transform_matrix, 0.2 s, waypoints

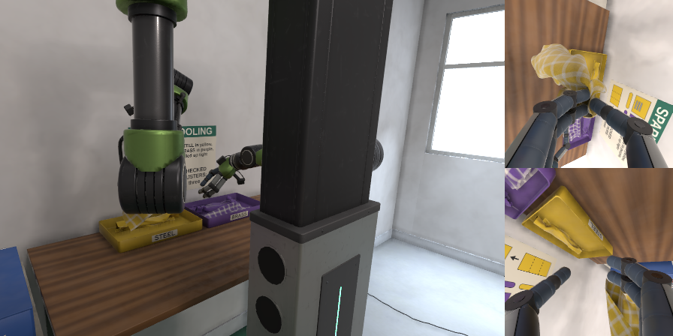R 457 -116 1046, 51 53 -68, -83 50 -24, 49, tips 0 -34 145, 12 33 147, -12 33 146. L 457 87 1225, 49 0 -87, 87 4 49, 0, tips 0 10 144, 12 -7 147, -12 -7 146. Base. Camera -429 453 1344, 73 -66 -21, -66 -75 4
right matrix: -0.211 -0.835 0.508 0.457 -0.686 0.497 0.532 -0.116 -0.697 -0.236 -0.677 1.046; gripper: 0.049; thumb: 0.000 -0.034 0.145; index: 0.012 0.033 0.147; middle: -0.012 0.033 0.146
left matrix: -0.033 0.871 0.490 0.457 0.999 0.038 -0.001 0.087 -0.020 0.489 -0.872 1.225; gripper: 0.000; thumb: 0.000 0.010 0.144; index: 0.012 -0.007 0.147; middle: -0.012 -0.007 0.146
base: 0.000 0.000 0.000

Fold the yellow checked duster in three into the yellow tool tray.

right matrix: -0.157 -0.785 0.599 0.459 -0.574 0.566 0.592 -0.110 -0.804 -0.251 -0.540 1.048
left matrix: -0.031 0.872 0.488 0.456 0.999 0.037 -0.002 0.081 -0.020 0.488 -0.873 1.232; thumb: 0.000 -0.013 0.131; index: 0.012 0.014 0.136; middle: -0.012 0.012 0.136
